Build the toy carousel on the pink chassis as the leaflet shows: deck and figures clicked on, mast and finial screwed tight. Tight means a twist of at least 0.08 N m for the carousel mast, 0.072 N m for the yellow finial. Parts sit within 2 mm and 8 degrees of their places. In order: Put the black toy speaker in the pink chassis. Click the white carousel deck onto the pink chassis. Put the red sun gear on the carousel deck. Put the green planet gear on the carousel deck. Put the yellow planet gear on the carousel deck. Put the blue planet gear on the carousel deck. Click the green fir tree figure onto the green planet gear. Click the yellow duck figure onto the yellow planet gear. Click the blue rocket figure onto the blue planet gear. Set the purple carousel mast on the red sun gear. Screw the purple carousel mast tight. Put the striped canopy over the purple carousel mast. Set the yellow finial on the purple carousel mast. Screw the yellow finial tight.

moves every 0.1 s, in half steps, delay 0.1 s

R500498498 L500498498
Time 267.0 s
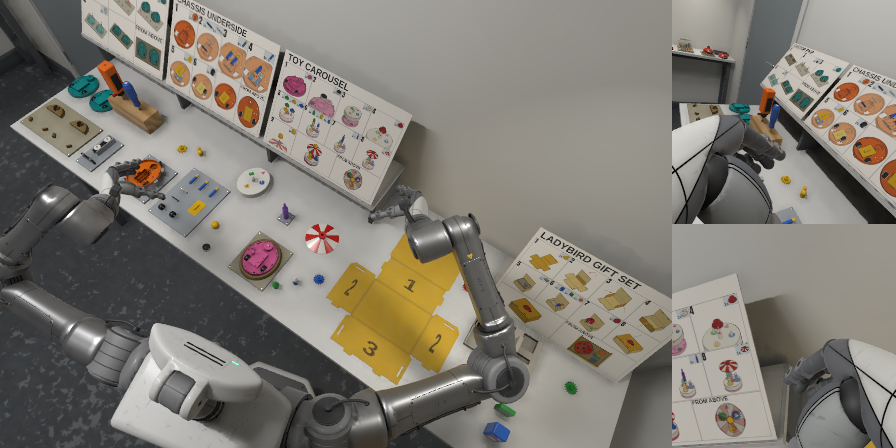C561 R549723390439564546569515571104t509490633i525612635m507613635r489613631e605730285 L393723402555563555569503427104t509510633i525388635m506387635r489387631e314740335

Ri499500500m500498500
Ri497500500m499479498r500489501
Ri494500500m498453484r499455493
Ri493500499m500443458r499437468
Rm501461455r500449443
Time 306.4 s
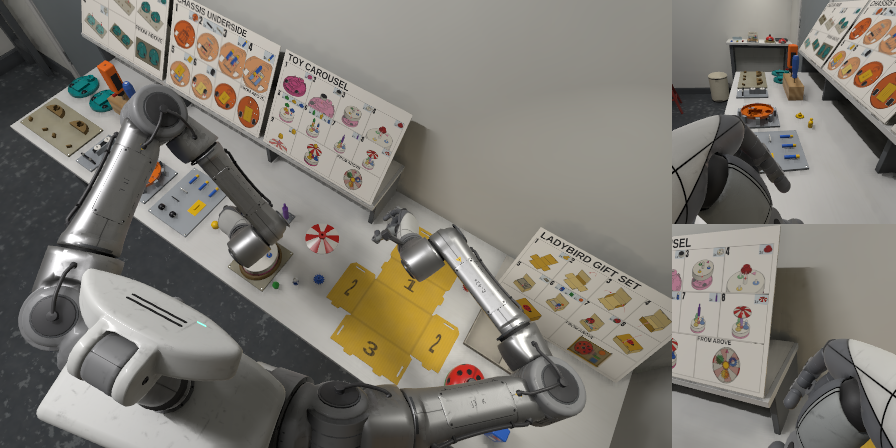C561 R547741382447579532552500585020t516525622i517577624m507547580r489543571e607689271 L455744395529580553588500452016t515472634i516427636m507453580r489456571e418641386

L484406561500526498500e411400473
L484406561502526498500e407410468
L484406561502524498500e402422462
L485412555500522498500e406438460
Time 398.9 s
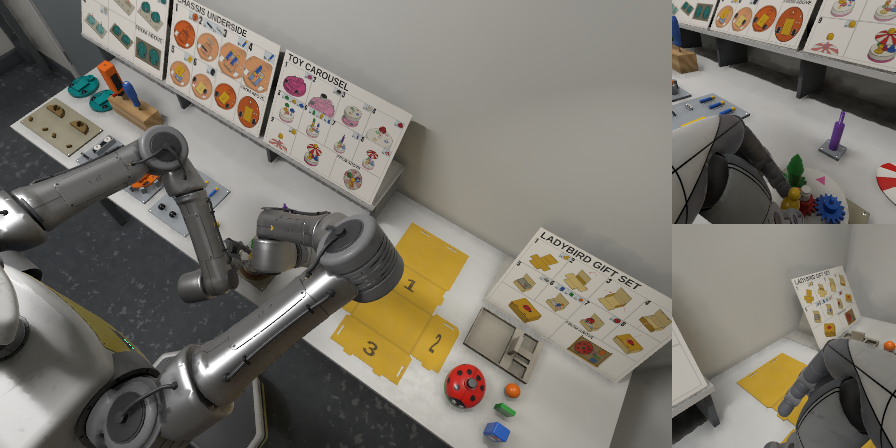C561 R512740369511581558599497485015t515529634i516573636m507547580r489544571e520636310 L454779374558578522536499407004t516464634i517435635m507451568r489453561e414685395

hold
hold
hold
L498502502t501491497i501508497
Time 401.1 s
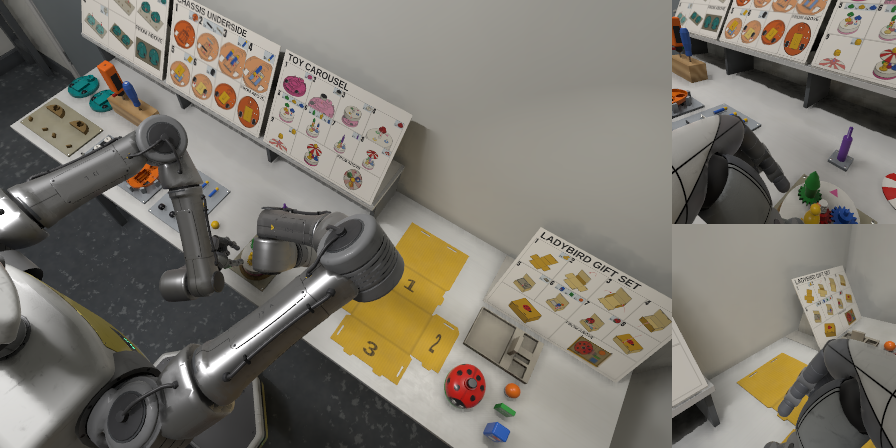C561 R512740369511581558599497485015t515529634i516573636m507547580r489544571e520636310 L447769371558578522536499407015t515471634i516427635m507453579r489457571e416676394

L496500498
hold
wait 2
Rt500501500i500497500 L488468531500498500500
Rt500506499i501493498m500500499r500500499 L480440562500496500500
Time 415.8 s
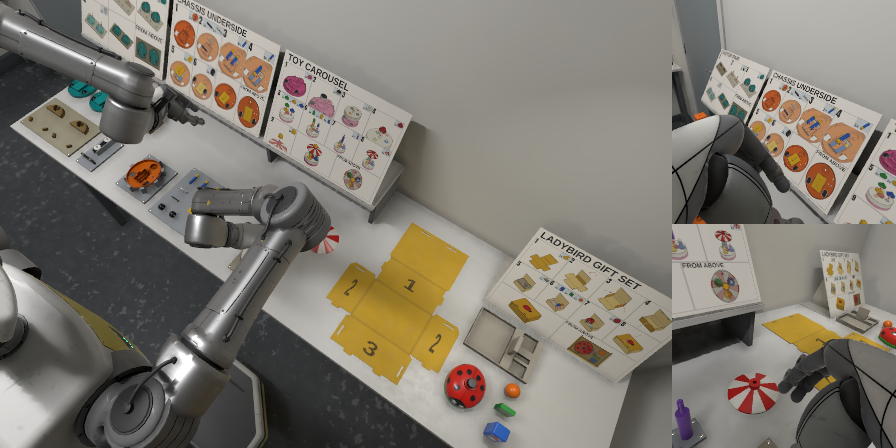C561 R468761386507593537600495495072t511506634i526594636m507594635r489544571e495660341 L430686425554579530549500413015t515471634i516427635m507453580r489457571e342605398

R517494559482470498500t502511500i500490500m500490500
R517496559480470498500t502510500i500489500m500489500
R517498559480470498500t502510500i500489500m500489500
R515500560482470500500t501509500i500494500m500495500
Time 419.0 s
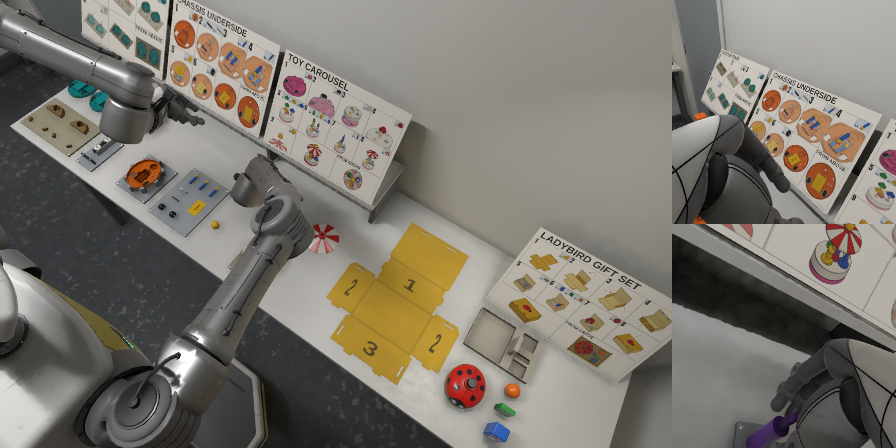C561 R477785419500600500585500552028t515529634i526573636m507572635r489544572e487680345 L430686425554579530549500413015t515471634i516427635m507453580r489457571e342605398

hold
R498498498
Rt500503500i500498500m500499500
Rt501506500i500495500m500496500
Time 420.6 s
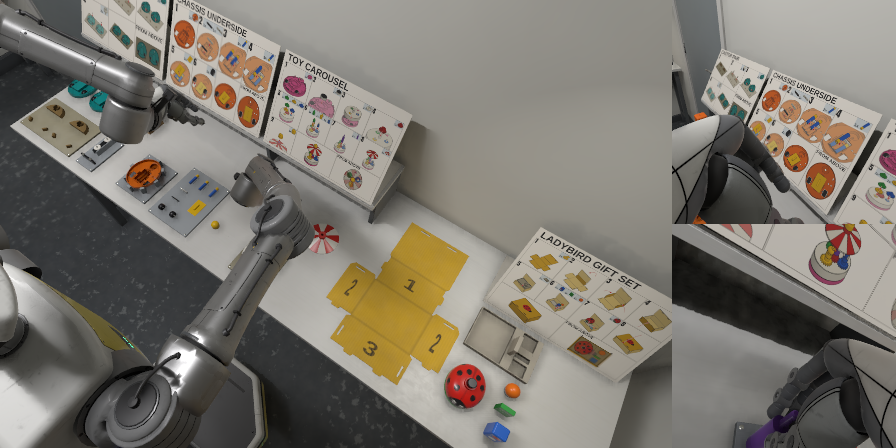C561 R477784419500600500585500552012t516536634i526564636m507564635r489544568e487679345 L430686425554579530549500413015t515471634i516427635m507453580r489457571e342605398

R500484496t501509498r500500497
R500478498t501509497r500500497
R500478498
R500476496t501509497r500501497
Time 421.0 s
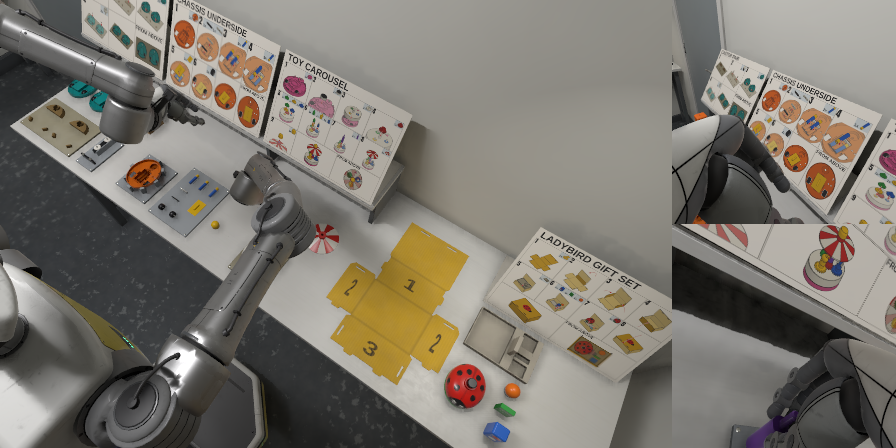C561 R477781419500600500585500552011t516536634i526563636m507563635r489544565e488677345 L430686425554579530549500413015t515471634i516427635m507453580r489457571e342605398

R502478496
R502484496
Rt501509498r500501498
hold
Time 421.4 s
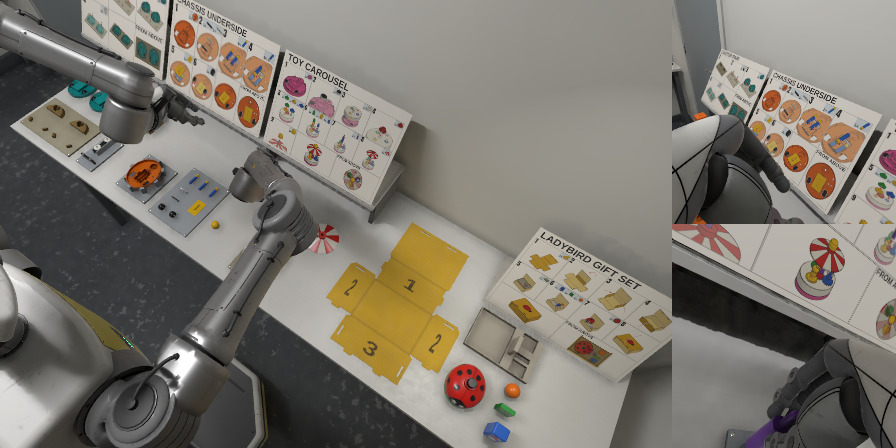C561 R477778419500600500585500552011t516536634i526563636m507563635r489545562e489674344 L430686425554579530549500413015t515471634i516427635m507453580r489457571e342605398

hold
R484478466502496500500
R470458432502492500500
R464448413502490500500t501510497m500496498r499501500
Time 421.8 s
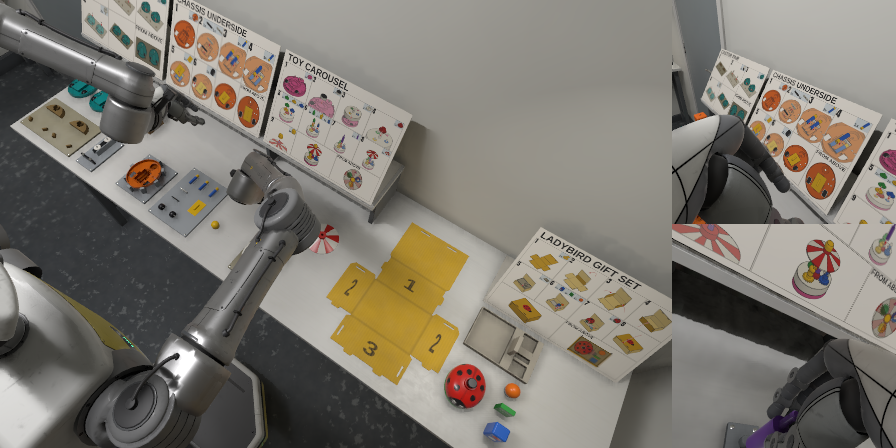C561 R475776415500600501584499554011t516536634i526563636m507563635r489546561e490672344 L430686426554579530549500413015t515471634i516427635m507453580r489457571e342605398

R463454409500490500500t501511497i498493498
R463458411498490500500t501512497m500495498
R463460411498488500500t501513496i498492497r500500499 L500498498
R463460411498488500500t501512496
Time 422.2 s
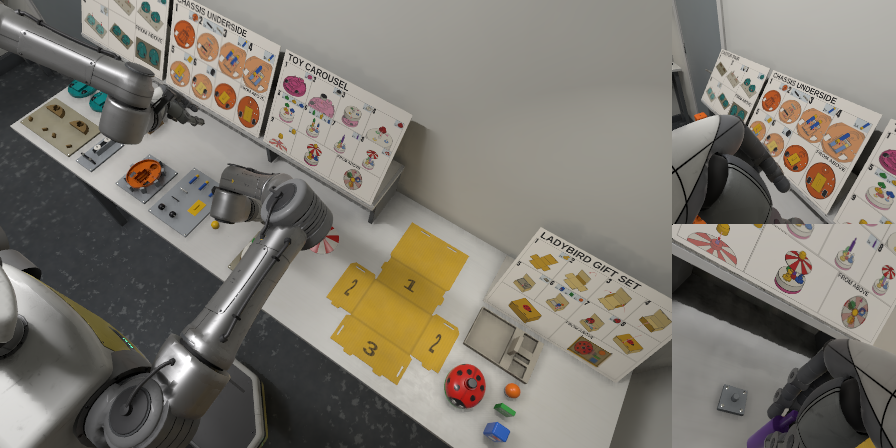C561 R468766397500600502580499560011t516536635i526564636m507563635r488546561e495658341 L430686425554579530549500413015t515471634i516427635m507453580r489457571e342605398

R462462413498490500500t501512496
R470476430498492500500t501512496
R480496449t501512496
R489520472500498500500t501512497
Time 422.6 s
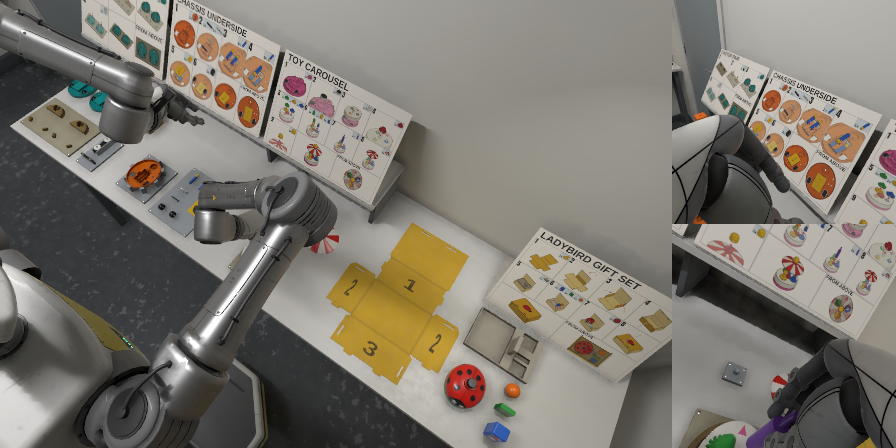C561 R460761381500600502575498566011t516536634i526563636m507563635r489546560e497650338 L429686425554579530549500413015t515471634i516427635m507453580r489457571e342605398

R496534487t501512497
R500526496498500500500t501513497
Rt501513496
Rt501513496
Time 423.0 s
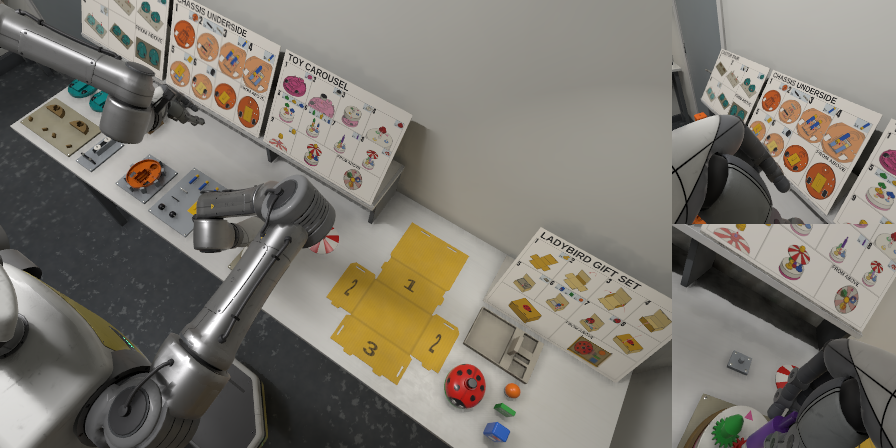C561 R460766380501600501575499566011t516536635i526563636m507563635r489546560e496654340 L430686425554579530549500413015t515471634i516427635m507453580r489457571e342605398

Rt501513496
Rt501512496
R500500498500500502500t501512496
R502502500497500506500t501512496
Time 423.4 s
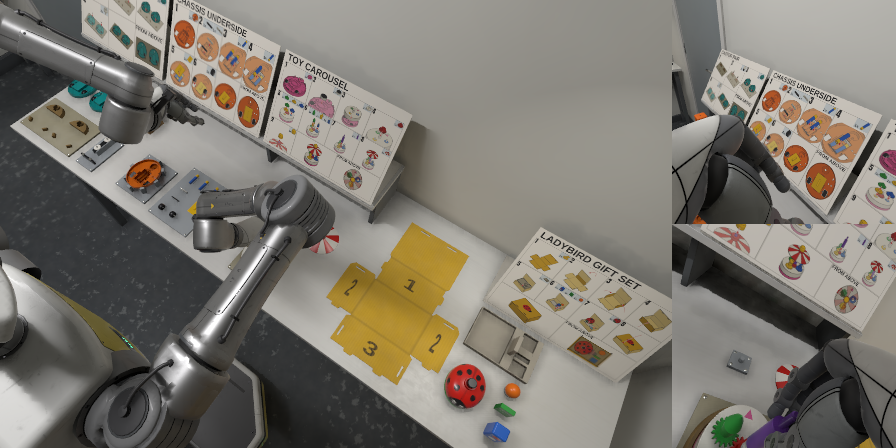C561 R460766380500600501575499566011t516536634i526563636m507563635r489546560e496654339 L429686425554579530549500413015t515471634i516427635m507453580r489457571e342605398

R502504498t501512497
R500506498t501512497
R500512496t501513497
R500514496t501513496e493510505
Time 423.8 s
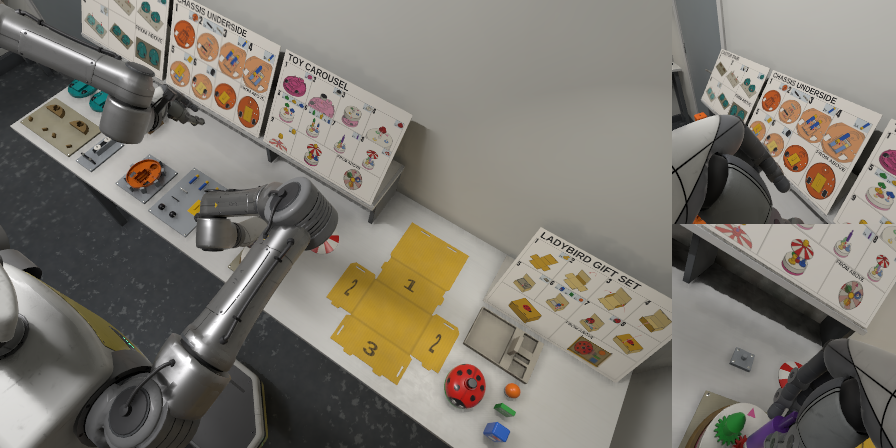C561 R460768380498600500575501566011t516536635i526563636m507563635r489546560e497655339 L430686425554579530549500413015t515471634i516427635m507453580r489457571e342605398

R500510496t501513496
Rt501513496
Rt501512496
Rt501512496
Rt501512496
Rt501513497
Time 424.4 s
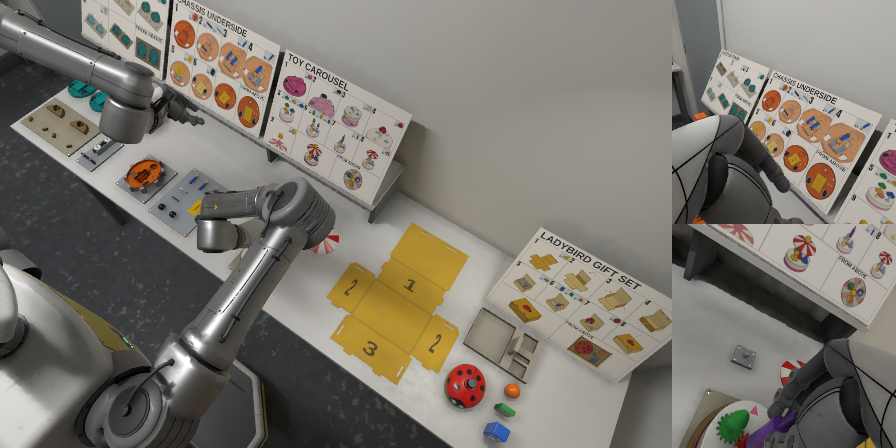C561 R460769380498600500575501566011t516536635i526563636m507563635r489546560e496656340 L430686425554579530549500413015t515471634i516427635m507453580r489457571e342605398

Rt501513497
Rt501513497
R500500498500522500500t501513496
R500500498500564500500t501513496
R500502498500598500500t501513496
R498502498498610500500t501513496
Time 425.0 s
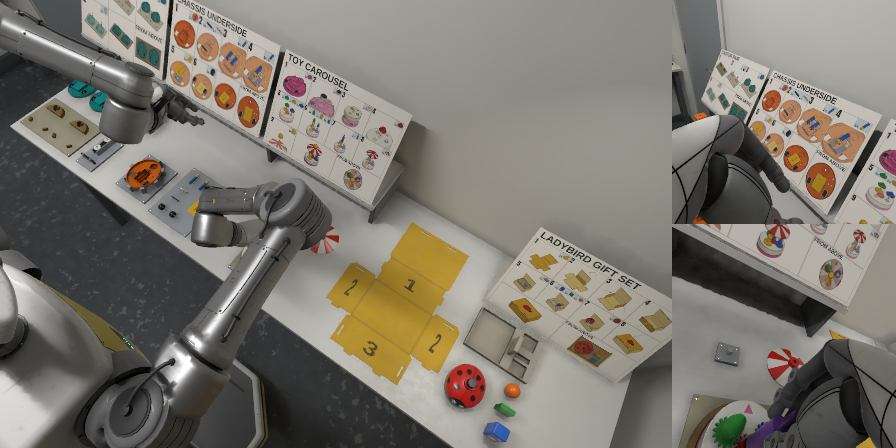C561 R460769380498600501595502532011t516536635i526563636m507563635r489546560e493661342 L430686425554579530549500413015t515471634i516427635m507453580r489457571e342605398

R498502498498610500500t501513496i499493498
R500500498498610500500t501513496
R502500498498610500500t501513496
R502500498498610500500t501513496
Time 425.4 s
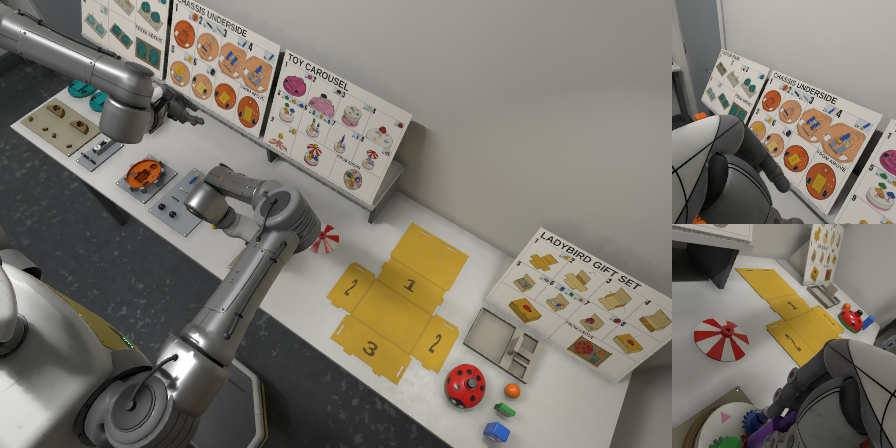C561 R460769380499600501590501456011t516536635i526563636m507563635r489546560e490673344 L430686425554579530549500413015t515471634i516427635m507453580r489457571e342605398

R500500498498610500500t501513496
R500502498498610500500t501513496
R502502498498610500500t501513496
R502500496498610500500t501513496
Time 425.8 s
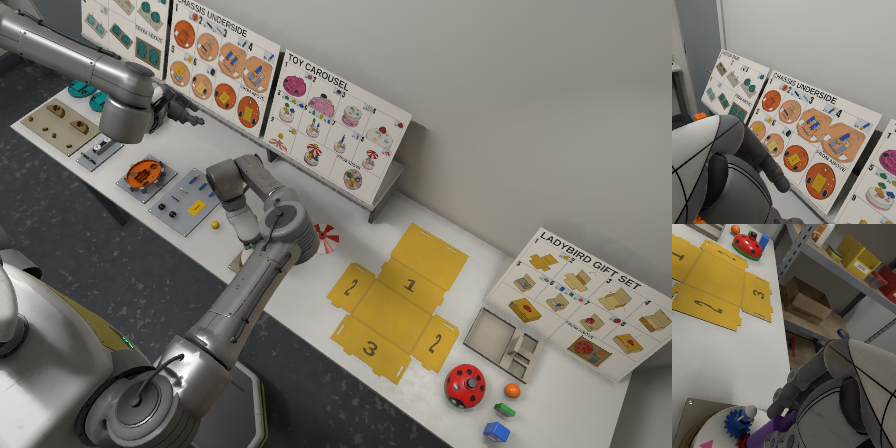C561 R460769380500600500532500405011t516536635i526563636m507563635r489546560e491684342 L429686425554579530549500413015t515471634i516427635m507453580r489457571e342605398

R504500497500610500500t501512496
R504502497500610500500t501513496
R502502496500610500500t501513496
R502502496500610502500t501512497m499496499
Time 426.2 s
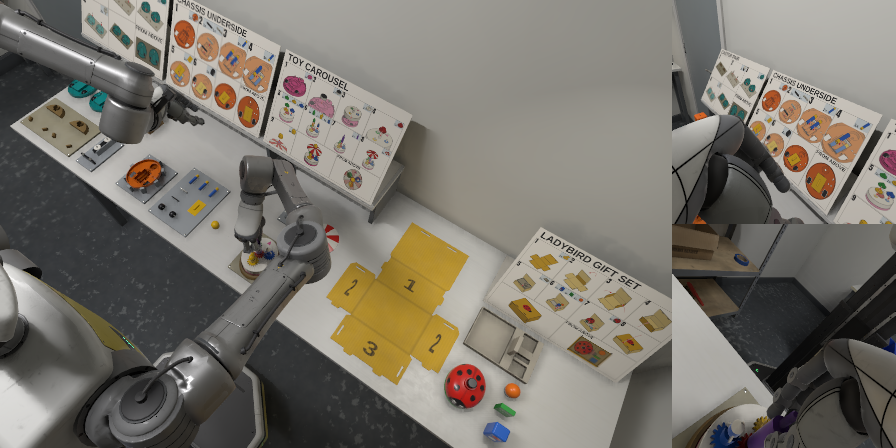C561 R460769380500600499465499406011t516536634i526563636m507563635r489546560e498690337 L430686425554579530549500413015t515471634i516427635m507453580r489457571e342605398

R504500497500610502500t501512497
R505500495500610502500t501512496
R503502494500612502500t501512496
R503500494500612502500t501512496
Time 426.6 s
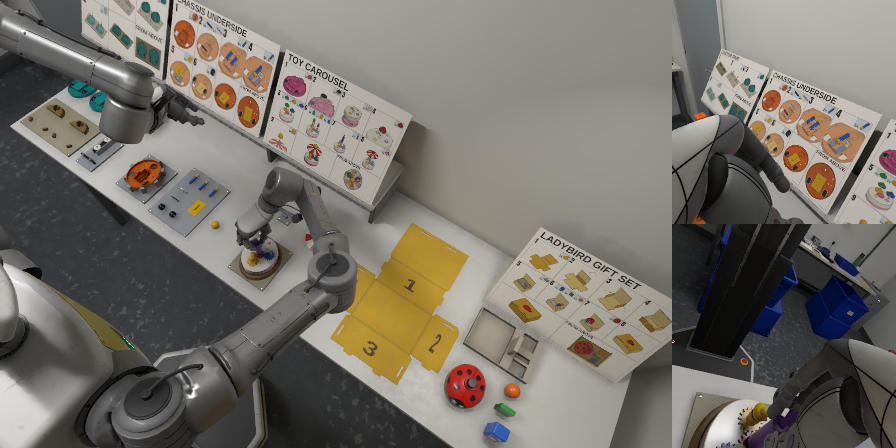C561 R460769380500600499405499467011t516536634i526563636m506563635r489546560e516697319 L430686425554579530549500413015t515471634i516427635m507453580r489457571e342605398

R502500496500610502500t501512496
R502500496500610502500t501512496i498492497e555480428
R502500496500604502500t501512496
R500500496500592500500t500511497e529428481
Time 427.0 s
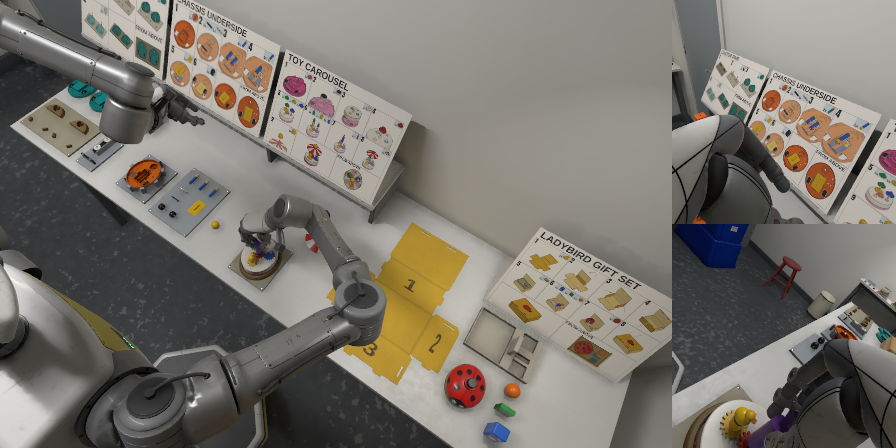C561 R460769380499600498409500543010t516537634i526564636m506563635r489546560e527692305 L430686425554579530549500413015t515471634i516427635m507453580r489457571e342605398

R499500496500582500500t500511497e504378529
R500500496502556500500t500511497
R500498496502526502500t500512497
Rt500512497
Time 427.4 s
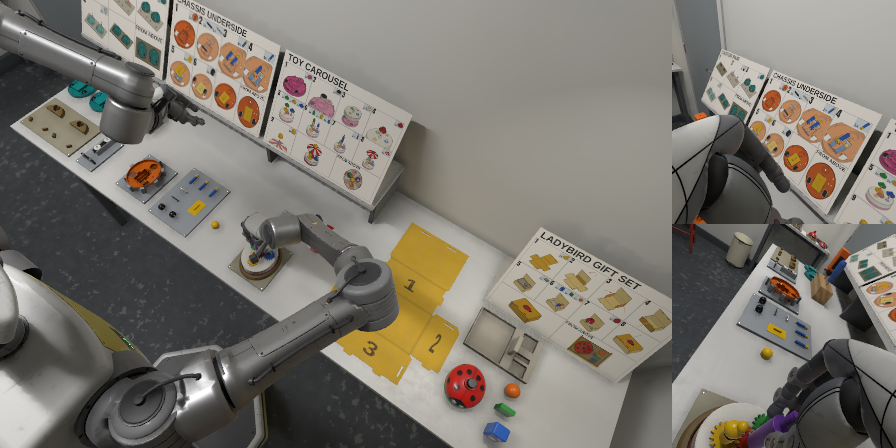C561 R460769380498600499433500575010t516537634i526563636m506563635r489546560e528674309 L429686425554579530549500413015t515471634i516427635m507453580r489457571e342605398

Rt500512496
Rt500510497i498492498m500497498
Rt500504499i499496499m500498499
Rt500499500i500499500m500499500
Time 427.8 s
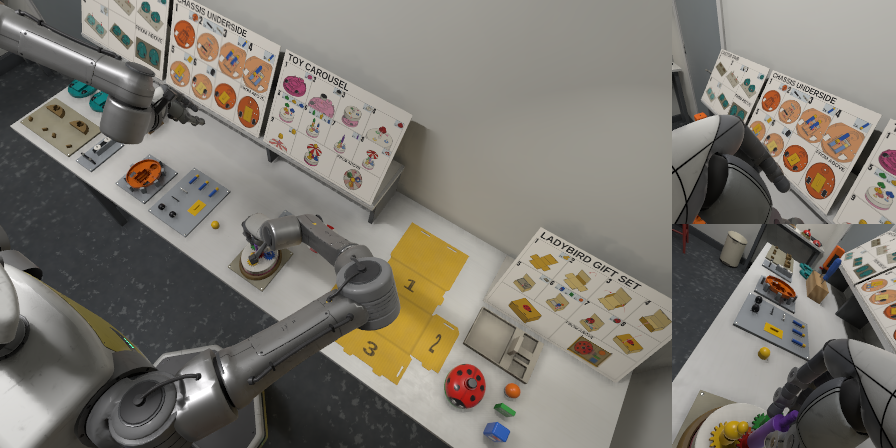C561 R460769380497600499434499575011t516537634i526564636m506563635r489546560e528673309 L430686425554579530549500413015t515471634i516427635m507453580r489457571e342605398

Ri500500499m500501500
Rt500499500i500501500
Ri500501500m500501500
Rt500498500i500502500m500502500
Rt499495500i499506499m500507500r500499502
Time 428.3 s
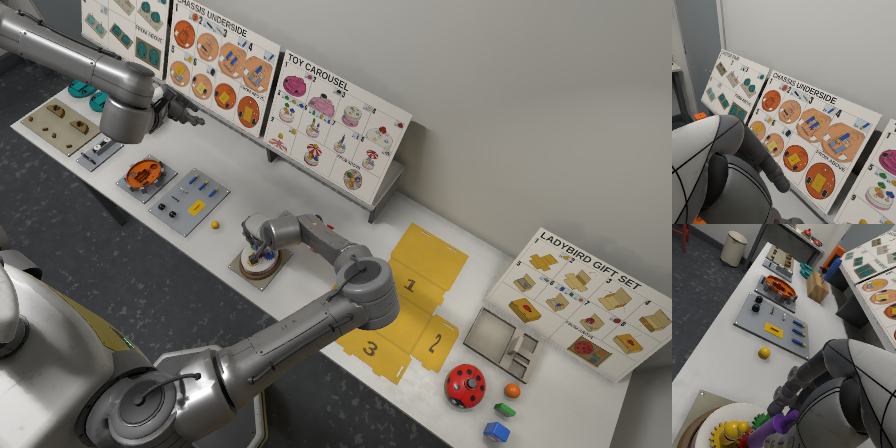C561 R460769380497600499434499575015t516535634i527566636m506565635r489546560e528673309 L430686425554579530549500413015t515471634i516427635m507453580r489457571e342605398

Ri499507499m500508500r500499505
Ri499504500m501505500r501497507
Ri500500501m501501500r501498507
Ri500499500m500499500r500499506
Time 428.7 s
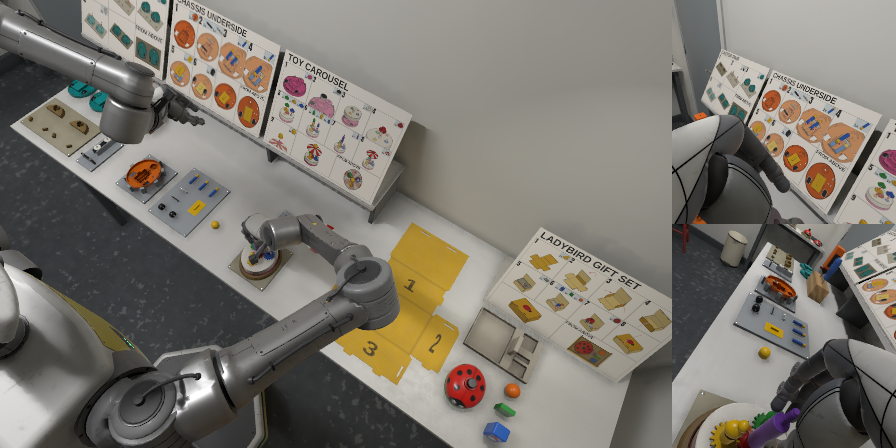C561 R460769380498600499434499575026t515530634i526572636m507572635r489543567e528673309 L430686425554579530549500413015t515471634i516427635m507453580r489457571e342605398

R496498500502500498500i500499500
R494500499502478496500m500499500
R496500500500450498500r500500501e511610461
R500500496500430500500
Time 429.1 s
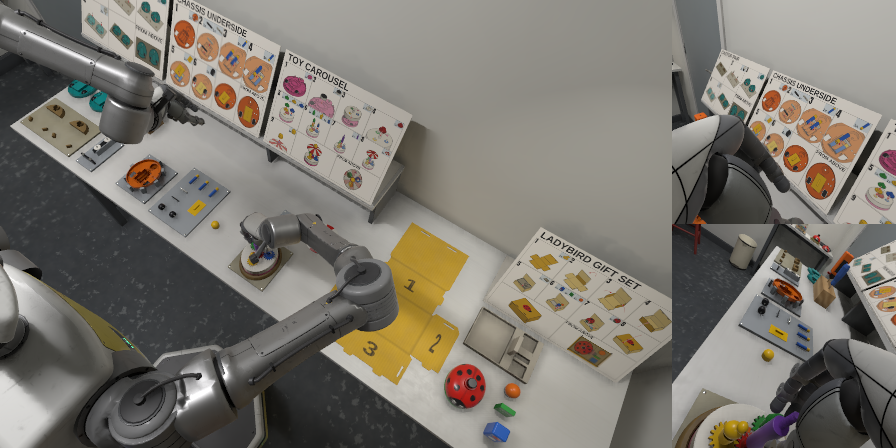C561 R460769380500600499423500563025t515530634i526571636m507571635r489543571e529681307 L429686425554579530549500413015t515471634i516427635m507453580r489457571e342605398

R505500495502414502500
R500498498502398502500
R496498500502388502500
R494498499500386500500
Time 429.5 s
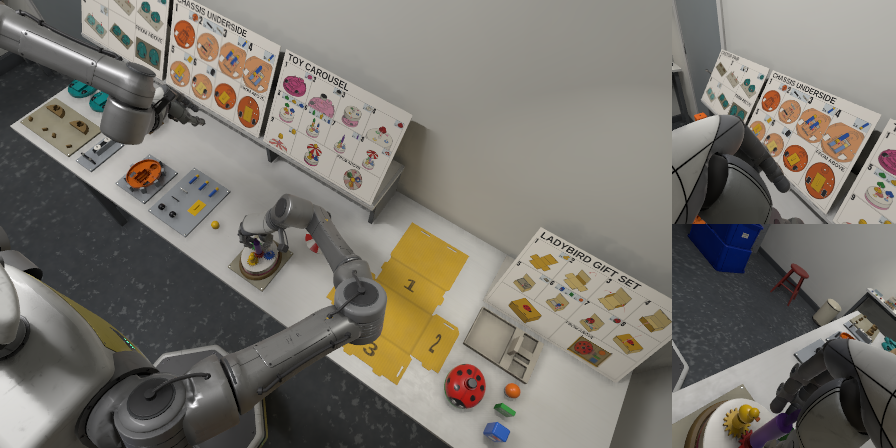C561 R460769380498600500400498509025t515530634i526571636m507571635r489543571e525694308 L430686425554579531549500413015t515471634i516427635m507453580r489457571e342605398

R496498500500386498500
R498498500500386498500
R500498498500386498500
R500498496500386498500
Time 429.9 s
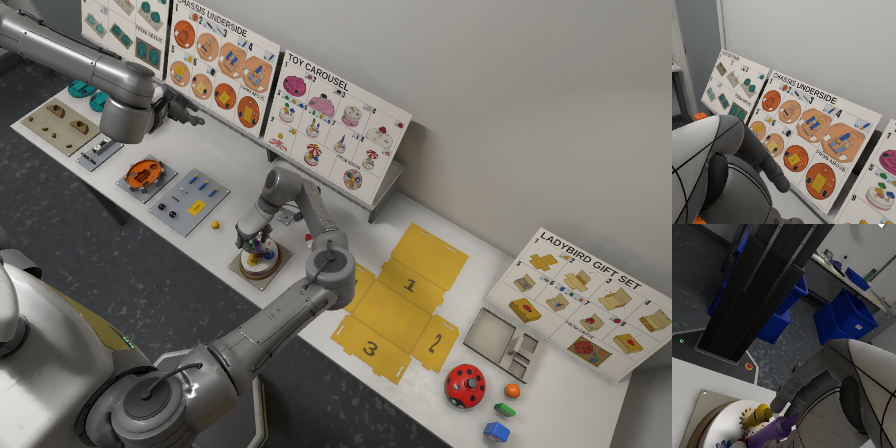C561 R460770380497600500425498434025t515530634i526571636m507571635r489543571e511694324 L430686425554579530549500413015t515471634i516427635m507453580r489457571e342605398

R500498498502386496500
R500498498502386496500
R500496498502386496500
R502496498502386496500
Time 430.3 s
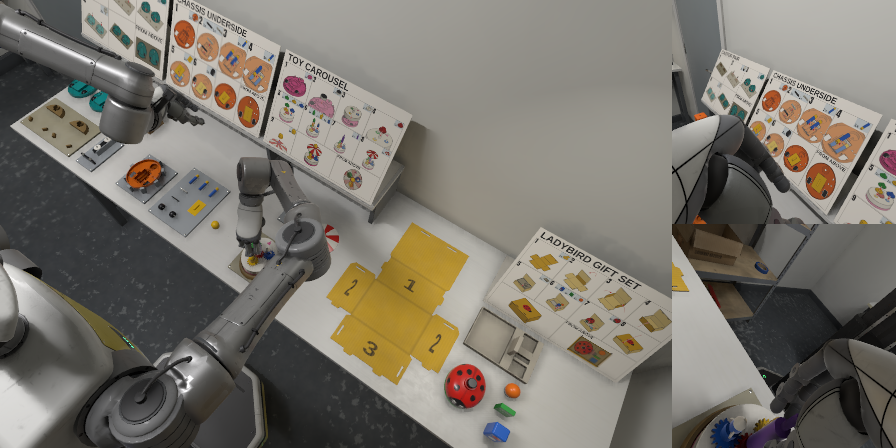C561 R460770380496600500508500400025t515530634i526571636m507571635r489543571e495687339 L429686425554579530549500413015t515471634i516427635m507453580r489457571e342605398

R502496498502386496500e462460530
R502498498502386496500
R502498498502384496500
R504496499504386497500
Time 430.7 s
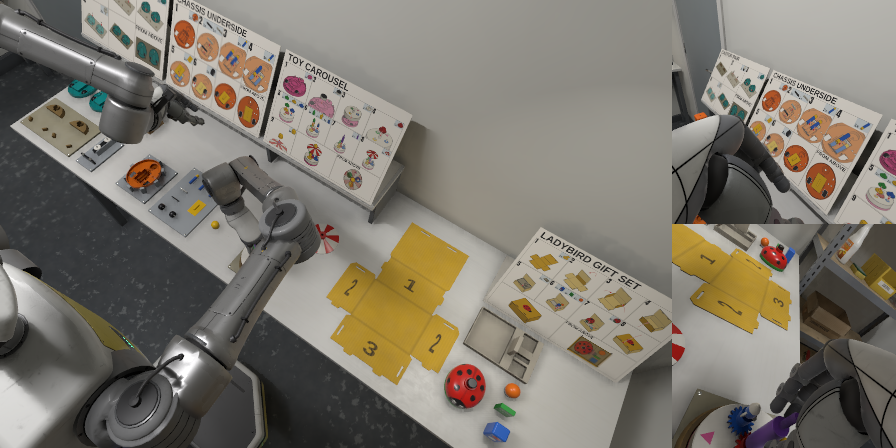C561 R460770380497600499578501438025t515530634i526571636m507571635r489543571e490677343 L430686425554579530549500413015t515471634i516427635m507453580r489457571e342605398

R502496498504386499500
R502496498502386498500
R500496498502386498500
R502496498502388500500
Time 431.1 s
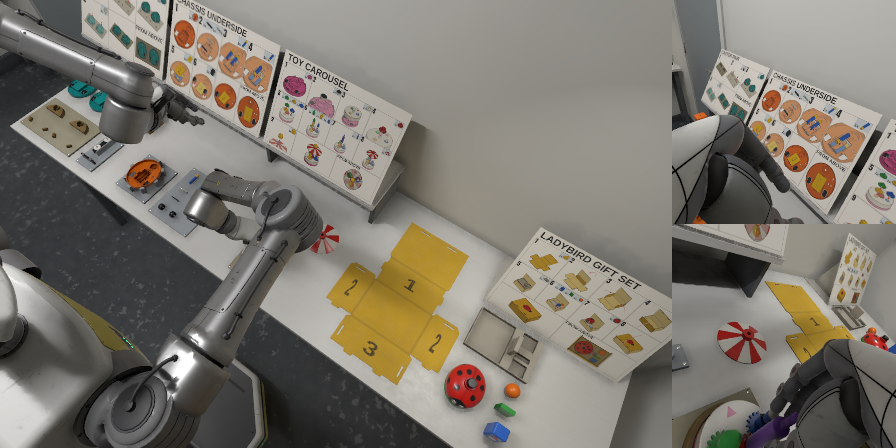C561 R460770380499600499599501515025t515530634i526571636m507571635r489543571e492665343 L430686425554579530549500413015t515471634i516427635m507453580r489457571e342605398

R500496498502388500500
R500498496502388502500
R500498496504386502500
R502496498504386502500
